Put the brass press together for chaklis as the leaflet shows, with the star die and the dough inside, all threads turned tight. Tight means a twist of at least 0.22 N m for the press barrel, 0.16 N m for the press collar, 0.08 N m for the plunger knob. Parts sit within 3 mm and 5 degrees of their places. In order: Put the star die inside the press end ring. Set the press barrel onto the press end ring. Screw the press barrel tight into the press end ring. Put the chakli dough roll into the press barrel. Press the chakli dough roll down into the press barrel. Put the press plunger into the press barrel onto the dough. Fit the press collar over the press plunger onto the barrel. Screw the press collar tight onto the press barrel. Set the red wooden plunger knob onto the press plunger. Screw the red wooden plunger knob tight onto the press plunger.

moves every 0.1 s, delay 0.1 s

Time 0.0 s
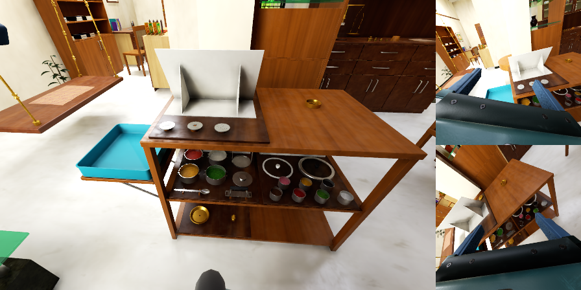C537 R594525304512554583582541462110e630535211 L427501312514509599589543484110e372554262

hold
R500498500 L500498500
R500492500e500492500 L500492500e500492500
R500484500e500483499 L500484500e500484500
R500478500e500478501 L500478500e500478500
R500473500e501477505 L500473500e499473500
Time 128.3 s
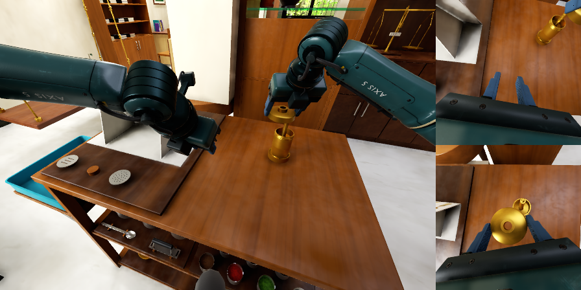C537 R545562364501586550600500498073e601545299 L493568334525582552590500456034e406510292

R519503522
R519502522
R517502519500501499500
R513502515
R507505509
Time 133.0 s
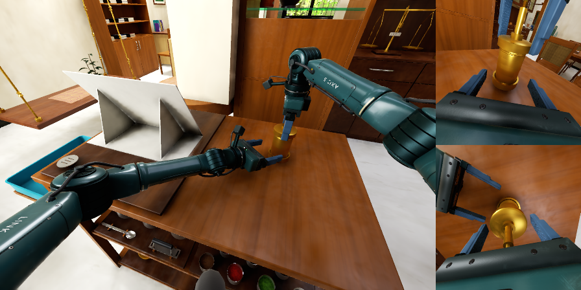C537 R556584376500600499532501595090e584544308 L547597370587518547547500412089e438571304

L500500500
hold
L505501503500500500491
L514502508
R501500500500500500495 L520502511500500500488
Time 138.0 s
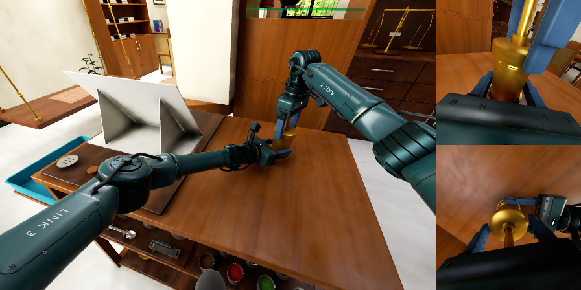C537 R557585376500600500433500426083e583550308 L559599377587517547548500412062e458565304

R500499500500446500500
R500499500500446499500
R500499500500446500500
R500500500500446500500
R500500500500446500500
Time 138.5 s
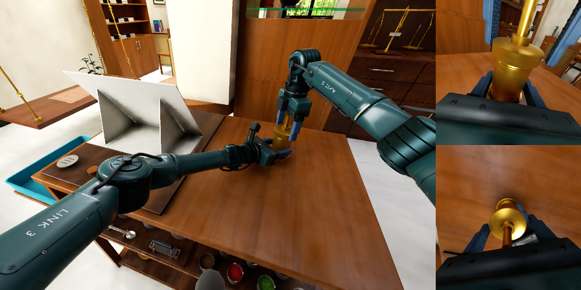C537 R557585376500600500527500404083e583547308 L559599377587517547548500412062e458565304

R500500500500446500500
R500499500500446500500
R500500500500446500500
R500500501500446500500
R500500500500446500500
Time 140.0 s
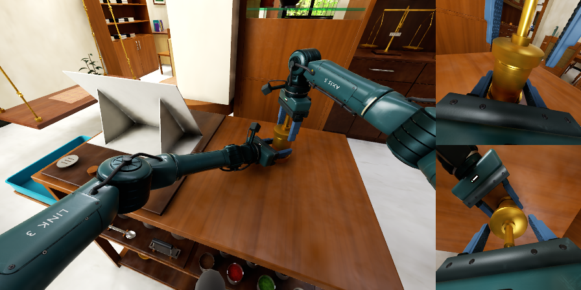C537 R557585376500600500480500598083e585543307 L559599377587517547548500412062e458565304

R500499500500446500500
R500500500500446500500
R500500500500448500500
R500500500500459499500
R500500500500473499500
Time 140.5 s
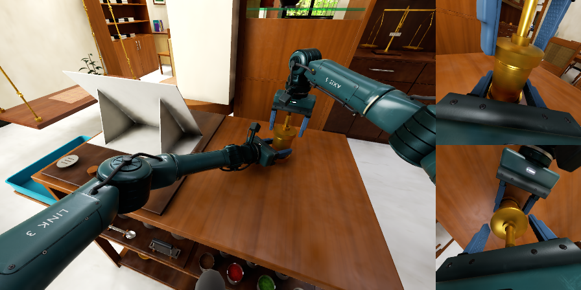C537 R557585376500600500407500536083e585542307 L559599377587517547548500412062e458565304

R499500500500487500500
hold
hold
R500501500500500500460
R500501500500500500460
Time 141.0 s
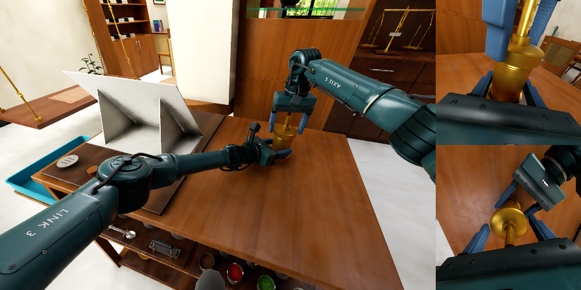C537 R557585376500600500401500511083e585542307 L559599377587517547547500412062e458565304

R500500500500500500460
R501500500500500500490
R501500500500500500490
R501500500500500500490
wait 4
R501500500500523500500
R500501500500546500500
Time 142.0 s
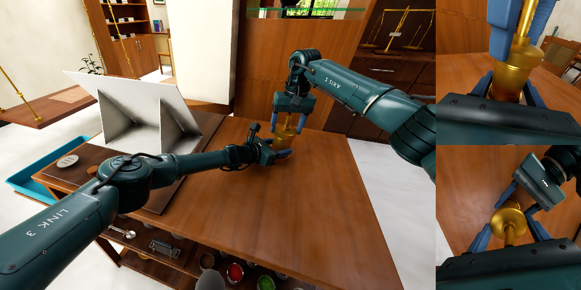C537 R557585376500600500401500511073e585542307 L559599377587517547548500412062e458565304

R500502500500554500500
R500502500500554500500
R500502501500554500500e498505501
R500502501500555500500
R500502501500554501500
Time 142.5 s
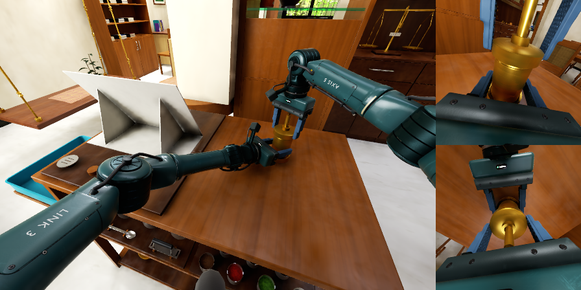C537 R556585376501600500450500587073e585543308 L559599377587517547548500412062e458565305

R501502501500554501500
R501502501500554500500
R501502501500555500500
R501502501500555500500
R501502501500555500500
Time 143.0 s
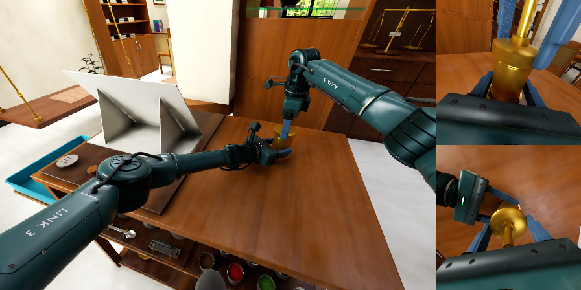C537 R556585376500600500548500588073e584543308 L559598377587517547548500412062e458565305

R501502501500554500500
R501502501500554500500
R501502501500554500500
R502502501500555500500
R502502501500554500500e498505501
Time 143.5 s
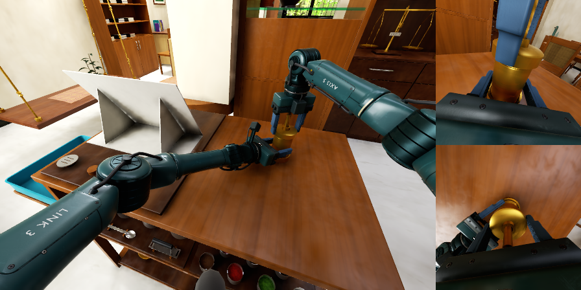C537 R557585376500600500600500505073e584544308 L559598377587517547548500412062e458565305

R502502501500555500500
R502502501500555500500
R502502501500554500500
R502502500501554499500
R502502500501554499500
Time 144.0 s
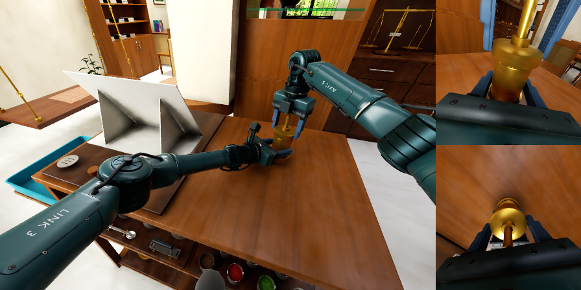C537 R557585376500600499556500417073e583547308 L560599377587517547548500412062e459565305

R502502500500554500500
R502502500500555500500
R501502500500555500500
R501502500500552500500
R502502500500541500500
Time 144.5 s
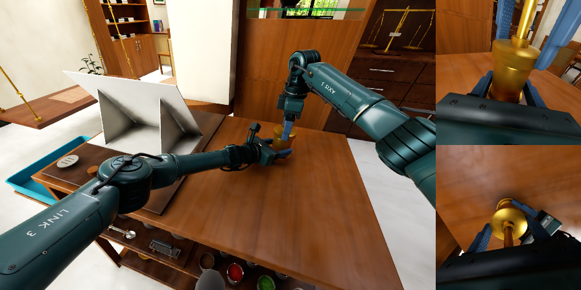C537 R557586376500600500460500409073e583548308 L560599377587517547548500412062e459565304

R502502500500527500510
R502502500500514500500
R501502500500505500500
hold
R499500500500496500500
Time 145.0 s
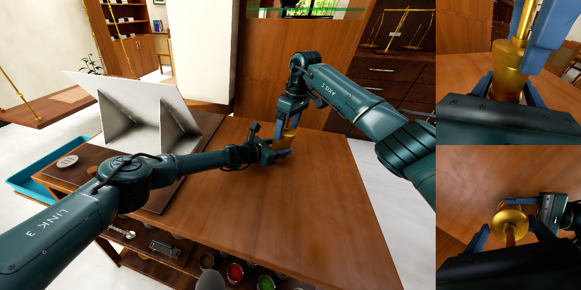C537 R557586376500600500424500436083e583549308 L559599377587517547548500412062e458565304

R499499500500477500500
R500499500500457500500
R500499500500448500500
R500499500500445500500
R500499501500445500500
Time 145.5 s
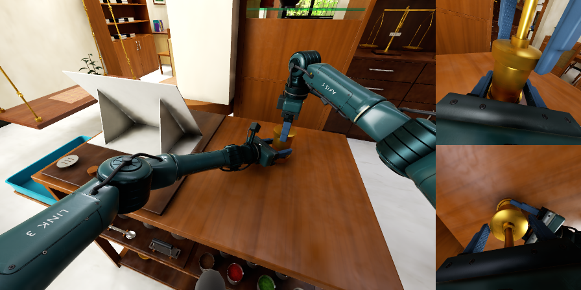C537 R557586376500600500467500406083e583548308 L559599377587517547548500412062e458565304

R500500501500446500500
R499500500500445500500e499502500
R499499500500445500500
R499499500500446500500
R500499500501446500500
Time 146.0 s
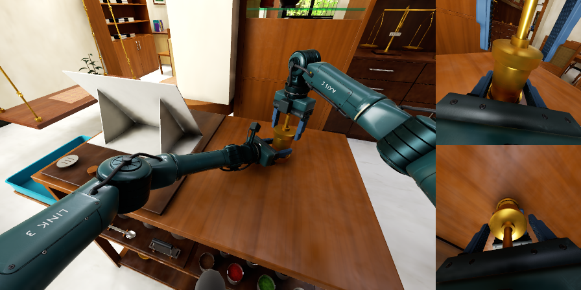C537 R557586376500600499564499424083e583547308 L559599377587517547548500412062e458565304

R501500500501445500500
R500500500500445500500
R500500500500446500500
R500500500500446500500
R500500500500446500500
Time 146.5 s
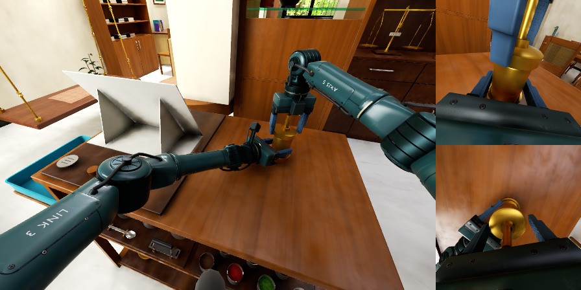C537 R557585376500600500599500516083e584546308 L559599377587517547548500412062e458565304

R500500500500446500500
R500500500500446500500
R500500500500446500500
R500500500500446500500
R500500501500445500500
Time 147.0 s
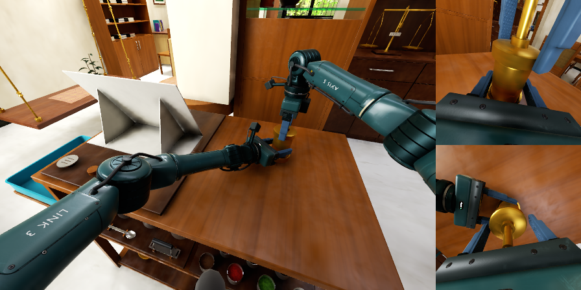C537 R557585376500600500538500592083e584544308 L559599377587517547548500412062e458565304

R500500501500446500500
R500500500500446500500
R500500499500446500500
R500500500500445500500
R500500500500445500500
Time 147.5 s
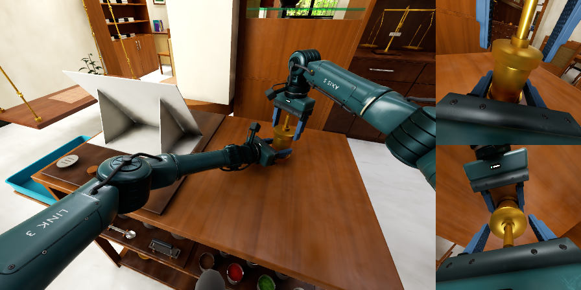C537 R557585376500600500441500581083e585543308 L559599377587517547548500412062e458565304

R500500500500447500500
R500500500500459500500
R500499500500473500500
R500500500500487500500
R500500500500496500500
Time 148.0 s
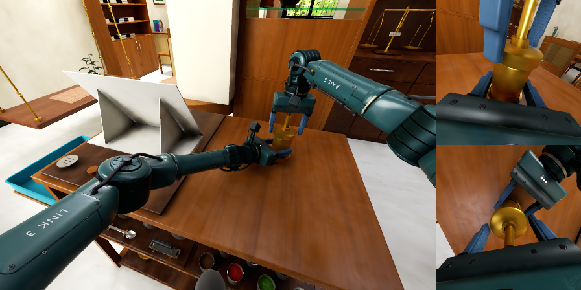C537 R557585376500600500401500512083e585542308 L559599377587517547548500412062e458565304

hold
R500500500500500499460
R500500500500500499460
R500500500500500500460
R501500500500501500460
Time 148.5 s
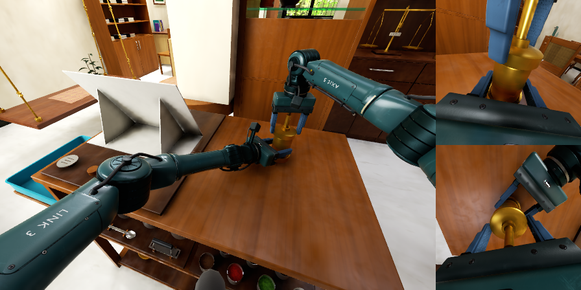C537 R557585376501600500400501508073e584542308 L559599377587517547548500412062e458565304

R501500500500501500490
R501500500500500500490
R501500500500500500490
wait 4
R501501500500523500500
R501501500500546500500
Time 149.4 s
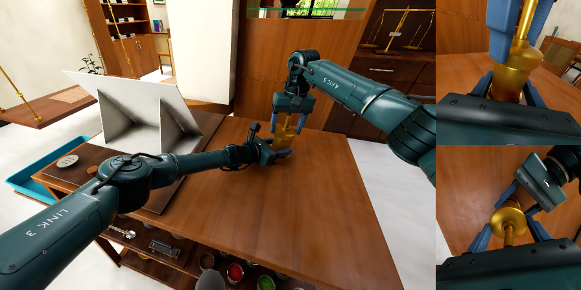C537 R557585376501600500400501508073e585542308 L559599377587517547548500412062e458565304

R501502500501554500500
R501502500501555500500
R501502500500555501500
R500502500500555501500
R500502500500555500500
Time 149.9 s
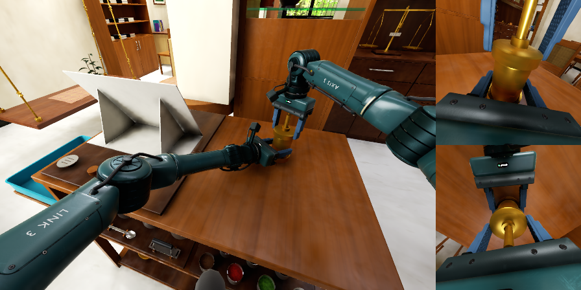C537 R557586376500600500448500585073e585543308 L559599377587517547548500412062e458565304

R500502500500555500500
R500502500500555500500
R500502501500555500500e499507500 Le500501500
R500502501500555500500
R500502501500556500500
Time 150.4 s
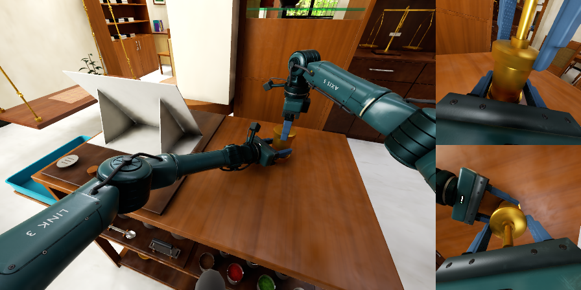C537 R557586376500600500546500589073e584544308 L559599377587517547548500412062e458565305

R501502501501555500500
R501502501501555500500
R501502501500555500500
R501502501500556500500
R501502501500555499500
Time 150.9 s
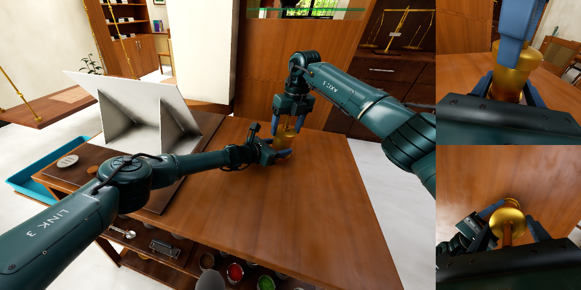C537 R557586376500600500600500506073e584546308 L560599377587517547548500412062e459565304

R501502501500555499500
R501502501500555500500
R501502500500555500500
R501502500500555500500
R501502500500555500500
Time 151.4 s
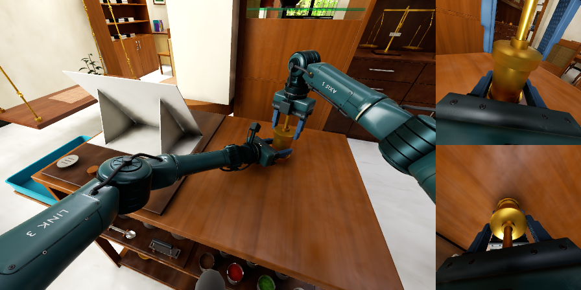C537 R557586376500600500557500418073e584547308 L560599377587517547548500412062e458565304

R501502500500556500500
R501502500500556500500
R501502500500555500500
R501502500500552500500
R501502500500541500500
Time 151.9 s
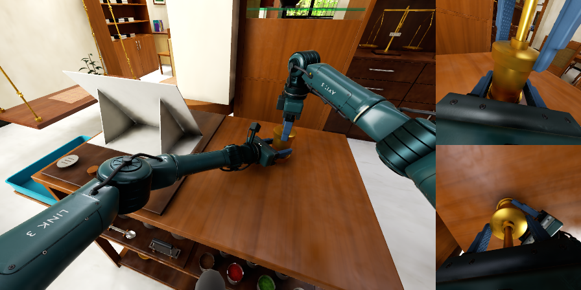C537 R557586376500600500459500409073e583549308 L560599377587517547548500412062e458565304

R501502501500528500511
R501502501500515500500
hold
hold
R499500499500496500500
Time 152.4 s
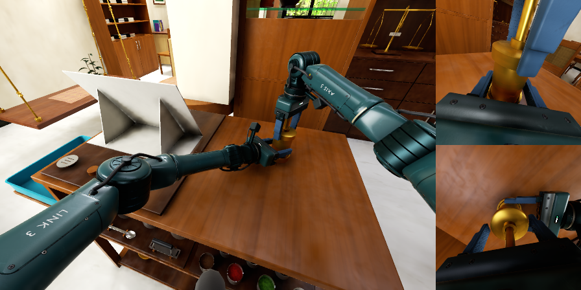C537 R557587376501600500423501436084e583549308 L559599377587517547548500412062e458565304

R500500500500477500500
R500500500500456500500
R500499500500447500500
R500499500500445500500
R500499500500445500500
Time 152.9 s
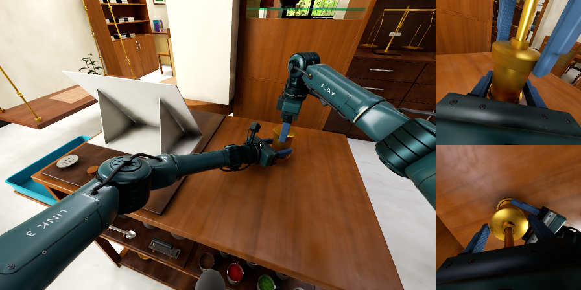C537 R557587376500600500468500405084e583548308 L559599377587517547548500412062e458565304

R500499500500445500500
R500499500500445500500
R500500500500445499500
R500500500500446500500
R500499500500446500500
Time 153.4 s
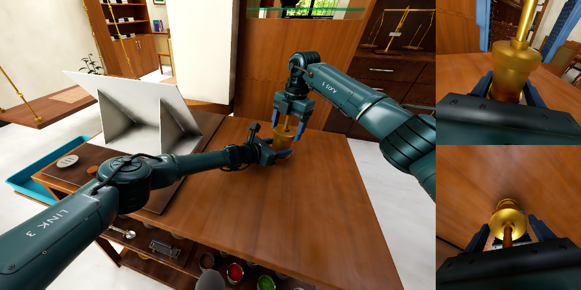C537 R557586376500600500565500424084e584546308 L559599377587517547548500412062e458565304

R500499500500445500500e500502499
R500500500500445500500
R500501500500445500500
R500500500500445500500
R500500500500445500500
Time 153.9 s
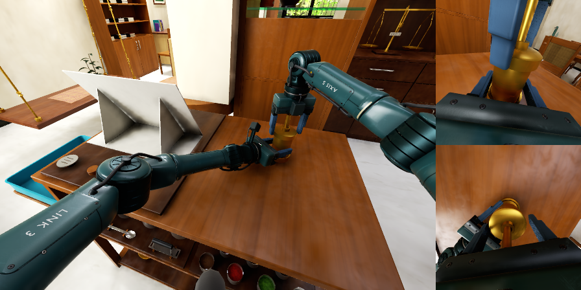C537 R557586376500600500599500516084e584546308 L559598377587517547548500412062e458565304

R500500500500445500500
R500500500500445500500
R500500500500445500500
R500500500500446500500
R500499500500446500500
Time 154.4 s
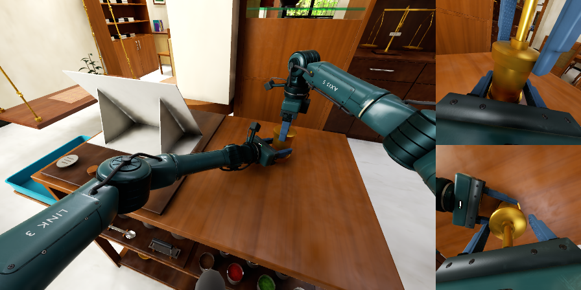C537 R557586376500600500536500593084e584544308 L559598377587517547548500412062e458565304

R500499500500445500500
R500500500500445500500
R500501500500445500500
R500500500500445500500
R500500500500446500500
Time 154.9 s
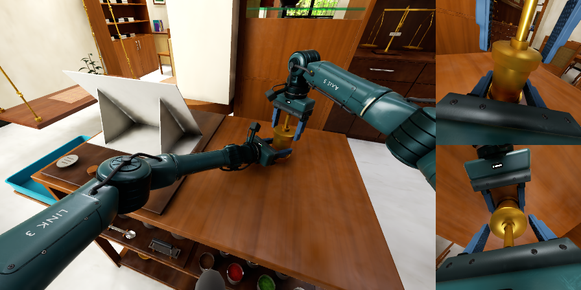C537 R557586376500600500438500579084e585543308 L559598377587517547548500412062e458565304

R500500500500448500500
R500500500500459500500
R500499500500473500500
R500500500500486500500
hold
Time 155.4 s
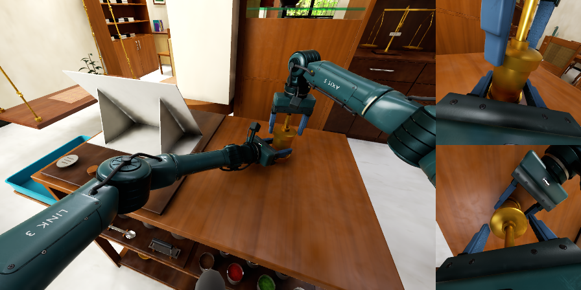C537 R557586376500600500400500509084e585542307 L559598377587517547548500412062e458565304

hold
R500500500500500500460
R500500500500500500460
R500500500500500500460
R501500500500501499460
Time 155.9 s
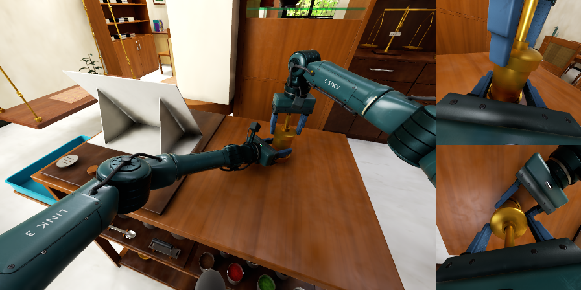C537 R557586376500600500400500504073e585542307 L559598377587517547548500412062e458565304

R501500500500501499490
R501500500500500500490
R501500500500500499490
R501500500500500499500
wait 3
R501500500500522499505
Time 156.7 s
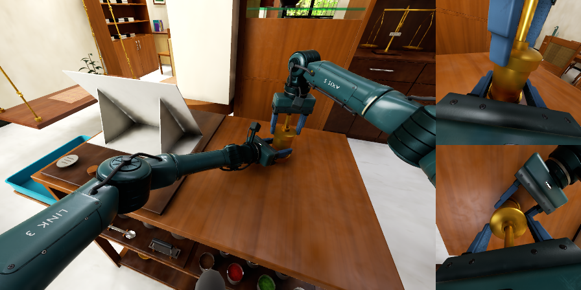C537 R557586376500600500400500505073e585542307 L559598377587517547548500412062e458565304

R501501500500545500500
R501501500500553500500
R501502500500554500500
R501502500500554500500
R501502500500554500500
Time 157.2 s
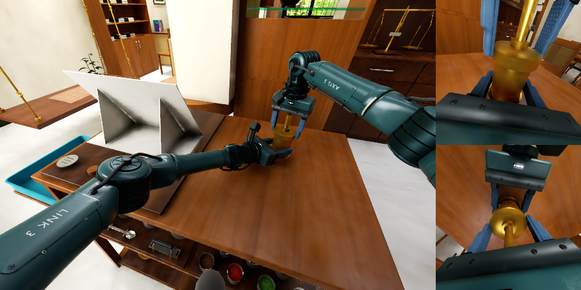C537 R557586376500600500428500570073e585543307 L560599377587517547548500412062e458565304

R501502500500554500500
R501502500500554500500
R501502500500554500500
R501502501500554500500
R501502501500555500500
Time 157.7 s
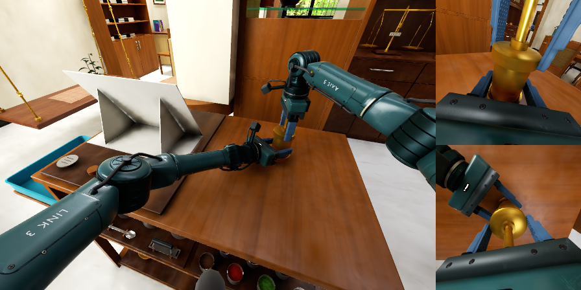C537 R557586376500600500520500598073e585544308 L560599377587517547548500412062e458565304

R501502501500554500500e498506500
R501502500500554500500
R501502500500554500500
R501502501500555500500
R501502501500555500500
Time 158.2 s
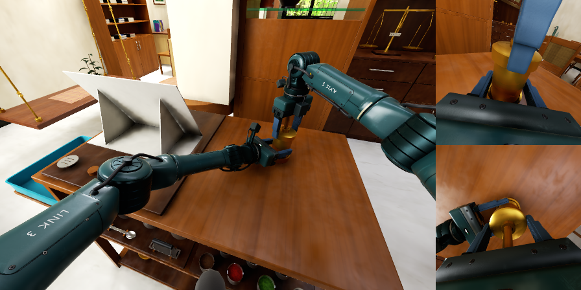C537 R557587376500600500594500535073e584546308 L560599377587517547548500412062e459565304

R501502501500554500500
R501502501500552500500
R501502501500545500500
R501502501501537500500
R501502501501532500500
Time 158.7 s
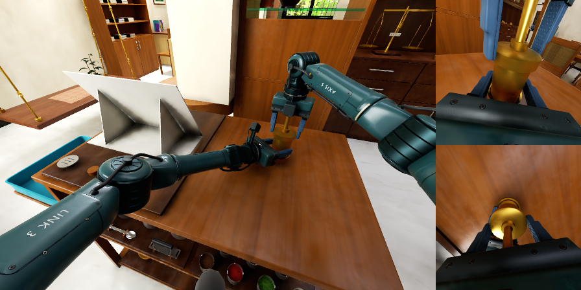C537 R557587376500600499583499444073e584547308 L560599377587517547548500412062e459565304

R501502501500530500500
R501502501500529500500
R501502501500528500500
R501502500501527500500
R501502500501526500500
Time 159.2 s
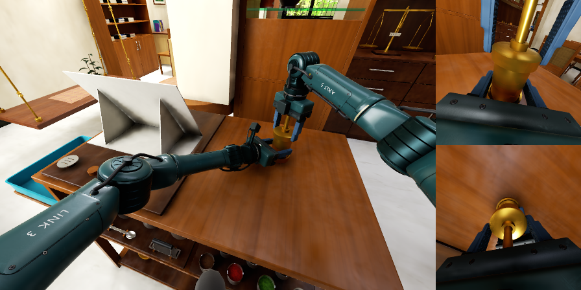C537 R557587376500600499542499409073e583548308 L559599377587517547547500412062e459565304

R501502500500524500500
R500501500500523500500
R500501501500521500500
R499501501500519500500
R499501501500516500500
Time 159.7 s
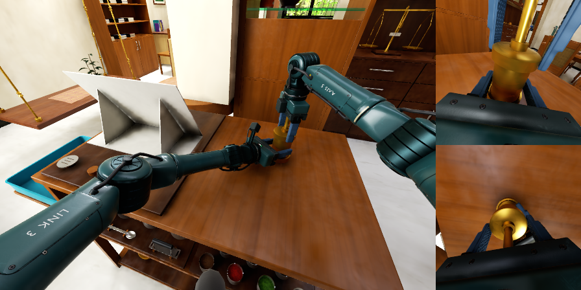C537 R557587376500600500501500400074e583548308 L559599377587517546547500412062e458565304

R499500501501512500500
R500500501501508500500
hold
hold
R499500501500501500514 L500500500500499500519
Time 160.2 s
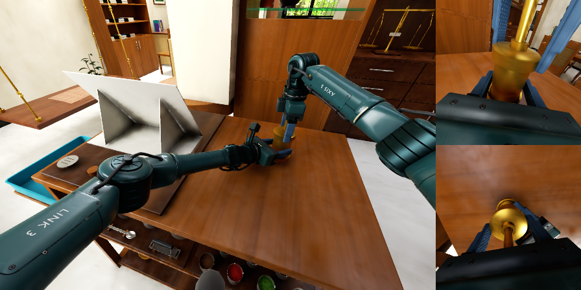C537 R557587376501600500483500401074e583549308 L559599377587517546547500412062e458565305

hold
hold
hold
R500498500 L498500500500499500500
R501487499501499500500 L489501495
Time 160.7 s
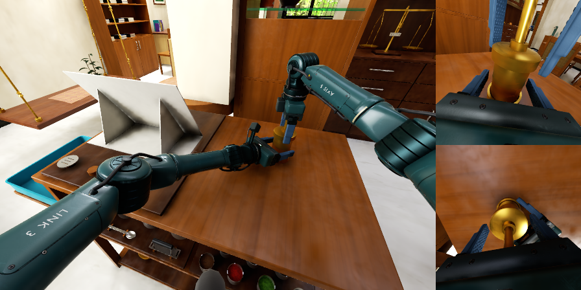C537 R557587376501600500482500402088e583549308 L559599377587517547547500412081e458565304

R503476498502498500500 L478500489499499501500
R511474491505496499500 L469494485497498503500
R521479482509492497500e540497483 L466487483494497506500
R527486475510489496500e548501475 L464480482493495508500
R525490473509487495500e543501474 L463475481492494508500
